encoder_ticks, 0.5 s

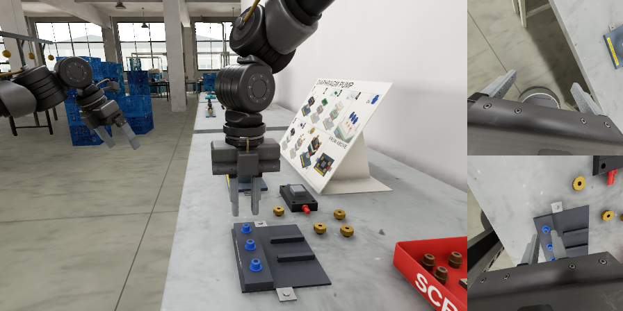R joints 71 40 -116 113 -58 -28 118, 369 -276 64, 0 0 -100, 64 -77 0, 24. L joints -6 2 -16 121 0 -90 16, 426 157 111, 40 -11 -91, -3 -99 11, 110. Torso joints 912. Base. Camera -7 -512 298, 79 54 -29, 56 -83 -2
2853,2508,725,3331,1387,1731,3388,24,1981,2071,1862,3428,2051,1021,2232,110,912,0,0,2048

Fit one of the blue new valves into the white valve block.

2819,2495,708,3274,1442,1724,3337,24,1980,2071,1862,3428,2051,1022,2231,110,912,0,0,2048
